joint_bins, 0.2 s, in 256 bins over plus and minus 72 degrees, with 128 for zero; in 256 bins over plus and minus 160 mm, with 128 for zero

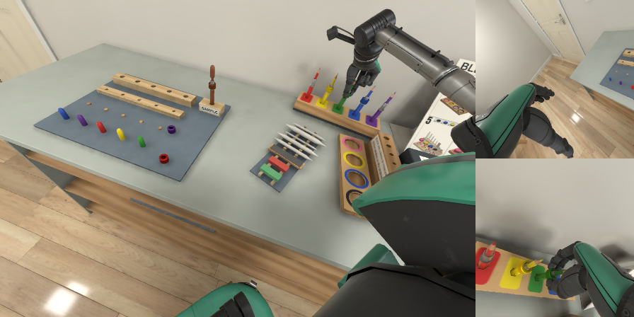R joints 75 87 -56 75 51 -86 62, 445 -709 913, -12 -2 -99, 23 -97 -1, 15, tips 14 32 124, 24 62 126, 6 62 125, -10 41 59, -21 40 54. L joints 147 48 -79 81 84 -114 45, 484 287 1290, 0 0 -100, -95 -30 0, 96, tips 15 12 123, 21 -106 124, 4 -106 125, -13 -107 122, -28 -104 102. Torso joints 172. Base. Head -32 39. Camera 165 -46 1210, 50 -42 -76, -52 -84 12

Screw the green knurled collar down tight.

139 116 123 114 119 112 145 2 128 128 128 128 128 128 128 128 128 128 128 127 128 128 127 128 128 128 128 128 128 128 255 128 128 128 128 128 128 128 128 128 128 128 128 128 128 128 128 128 128 128 128 128
